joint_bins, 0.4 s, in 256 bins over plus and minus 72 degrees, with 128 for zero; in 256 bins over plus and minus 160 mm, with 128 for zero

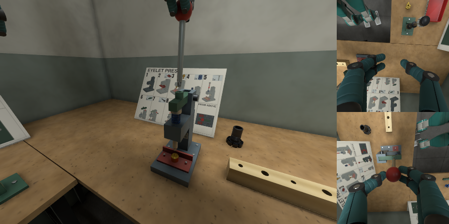R joints 128 34 -71 80 110 -101 -88, 459 41 379, 1 0 -100, -97 26 -1, 24, tips 0 -21 145, 12 20 146, -12 19 146. L joints 88 107 -43 128 118 -98 -55, 337 328 338, 1 -2 -100, 25 97 -1, 33, tips 0 25 145, 12 -24 147, -12 -25 147. Torso joints 432. Base. Head 11 23. Camera 194 18 282, 90 17 -39, 19 -98 0

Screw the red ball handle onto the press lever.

127 128 128 129 127 129 128 18 128 128 128 128 128 128 128 128 128 128 128 128 128 128 128 128 67 128 128 128 128 128 128 128 128 128 128 128 128 128 128 128
